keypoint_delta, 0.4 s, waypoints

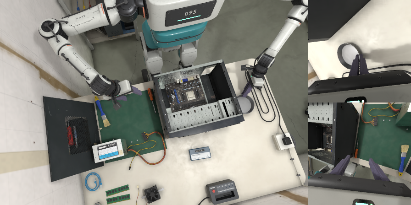R -120 881 239, 33 94 9, -90 35 -25, 76. L 549 1078 298, -5 90 -44, 8 44 89, 3. Base. Camera 1802, -1 97 22, 100 1 0

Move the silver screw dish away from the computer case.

R500500501500501497500500499 L500440500501498495501502503 B500500500
